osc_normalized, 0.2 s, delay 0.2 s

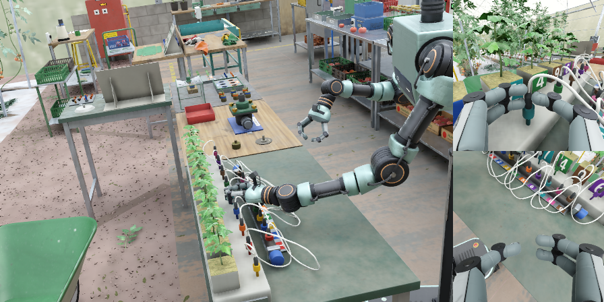R 433 -208 139, 46 50 -74, 85 -49 20, 20, tips 0 -19 130, 12 18 130, -12 18 131. L 721 111 107, 88 -46 -8, -46 -89 -3, 7, tips 0 13 128, 12 -10 130, -12 -12 130. Base. Camera 477 1457 843, 16 -90 -40, -99 -12 -12

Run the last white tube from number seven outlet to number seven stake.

[0.001, -0.002, -0.001, 0.000, 0.000, 0.000, 0.68, 0.000, 0.000, 0.000, 0.000, 0.000, 0.000, 0.000, 0.000, 0.000, -0.154, 0.067, 0.061, 0.008, 0.002, -0.003, 0.61, 0.000, 0.000, 0.000, 0.000, 0.008, 0.003, 0.000, 0.000, 0.000, 0.000, 0.000, 0.000]
